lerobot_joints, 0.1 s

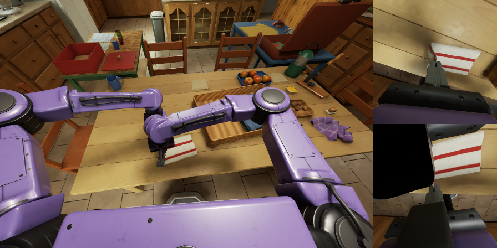R joints 93 9 81 108 -67 -91 114, 351 88 151, 7 9 -99, 24 -97 -7, 3. L joints 109 32 61 105 -48 -88 -77, 450 115 150, -11 5 -99, 22 -97 -7, 3. Torso joints 745. Base. Camera 122 -5 689, 57 -4 -82, -6 -100 0
{"right_j1.pos": 93.1, "right_j2.pos": 8.7, "right_j3.pos": 81.0, "right_j4.pos": 108.2, "right_j5.pos": -67.4, "right_j6.pos": -91.4, "right_j7.pos": 113.9, "right_grip.pos": 3, "left_j1.pos": 109.5, "left_j2.pos": 32.5, "left_j3.pos": 61.1, "left_j4.pos": 105.0, "left_j5.pos": -47.6, "left_j6.pos": -88.1, "left_j7.pos": -76.7, "left_grip.pos": 3, "t1.pos": 744.6, "forward.pos": 0.0, "left.pos": 0.0, "turn_left.pos": 0.0}

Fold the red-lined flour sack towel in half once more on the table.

{"right_j1.pos": 93.2, "right_j2.pos": 8.3, "right_j3.pos": 81.0, "right_j4.pos": 108.0, "right_j5.pos": -67.3, "right_j6.pos": -91.3, "right_j7.pos": 113.7, "right_grip.pos": 2, "left_j1.pos": 109.7, "left_j2.pos": 33.3, "left_j3.pos": 60.8, "left_j4.pos": 105.6, "left_j5.pos": -48.0, "left_j6.pos": -87.7, "left_j7.pos": -76.3, "left_grip.pos": 1, "t1.pos": 744.4, "forward.pos": 0.0, "left.pos": 0.0, "turn_left.pos": 0.0}
